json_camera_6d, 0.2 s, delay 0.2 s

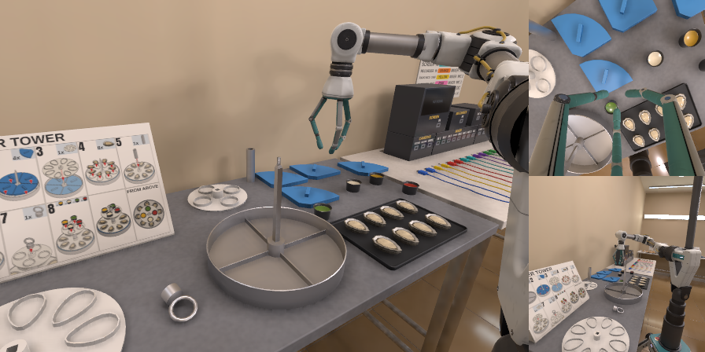R 194 -86 861, -5 91 42, 88 24 -41, 38, tips 0 -25 200, 22 13 200, -22 13 200. Base. Camera 1253, 1 -92 -38
{"arm": {"position": [0.194, -0.086, 0.861], "rotation": [0.471, -0.348, 0.811, 0.881, 0.236, -0.410], "gripper": 0.038, "thumb": [0.000, -0.025, 0.200], "index": [0.022, 0.013, 0.200], "middle": [-0.022, 0.013, 0.200]}, "base": [0.000, 0.000, 0.000]}

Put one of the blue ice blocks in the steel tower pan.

{"arm": {"position": [0.212, -0.061, 0.892], "rotation": [0.489, -0.304, 0.817, 0.870, 0.238, -0.432], "gripper": 0.038, "thumb": [0.000, -0.025, 0.200], "index": [0.023, 0.013, 0.200], "middle": [-0.023, 0.013, 0.200]}, "base": [0.000, 0.000, 0.000]}
